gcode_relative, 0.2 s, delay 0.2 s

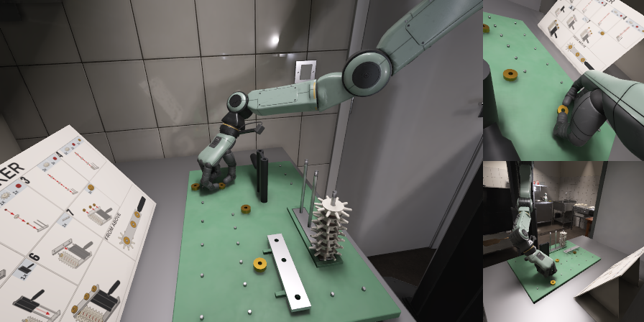R 711 -117 23, -6 8 -99, 80 60 0, 7, tips 23 37 129, 24 73 130, 8 53 78, -13 50 70. Base. Camera 631 481 422, 2 -89 -46, -100 0 -4

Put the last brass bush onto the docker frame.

G91 G1 X-11.5 Y13.6 Z24.6 A0.0 B0.0 C0.0 S0.0
M100 (ring) 0.0 0.9 -1.5
